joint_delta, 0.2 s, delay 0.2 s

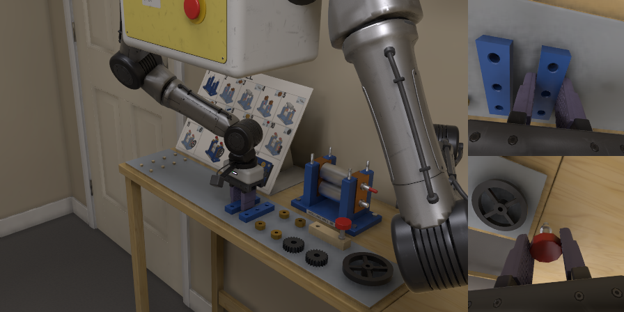R joints -14 33 -21 123 25 -96 4, 273 -261 138, 0 1 -100, 50 -87 0, 34. L joints 17 43 -78 106 27 -69 70, 246 194 24, 0 0 -100, 1 100 0, 26. Torso joints 624. Base. Camera -568 -680 668, 61 68 -40, 75 -67 1

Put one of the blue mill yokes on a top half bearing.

R500499500500500500500466 L502509504523504486503474
